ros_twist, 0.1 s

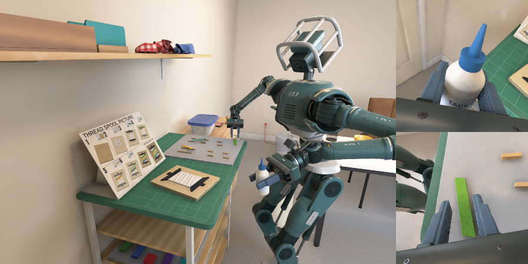R 261 -372 49, 16 75 -64, 98 -22 0, 31. L 405 427 172, 91 14 -39, 15 -99 0, 38. Base. Camera 659 1065 550, -10 -95 -31, -99 11 0

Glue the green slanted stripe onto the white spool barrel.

right_twist: {linear: {x: 0.009, y: 0.042, z: -0.031}, angular: {x: 0.00, y: 0.00, z: 0.00}}
right_gripper: {position: 0.031}
left_twist: {linear: {x: 0.000, y: 0.000, z: 0.000}, angular: {x: 0.00, y: 0.00, z: 0.00}}
left_gripper: {position: 0.029}
cmd_vel: {linear: {x: 0.000, y: 0.000}, angular: {z: 0.00}}
